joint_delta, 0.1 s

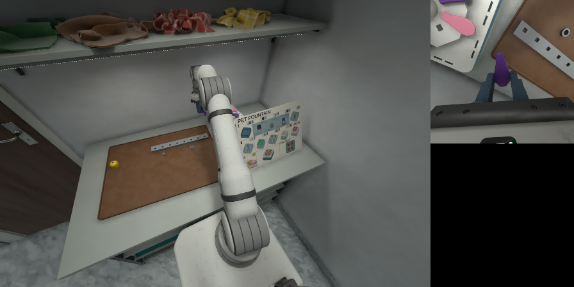R joints 10 51 57 0 72 -45, 748 -122 162, 0 0 -100, -56 83 0, 27. Torso joints 516. Base. Camera -4 118 706, 61 -28 -74, -41 -91 0

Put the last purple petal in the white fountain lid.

R549542410500548376473 B500500500
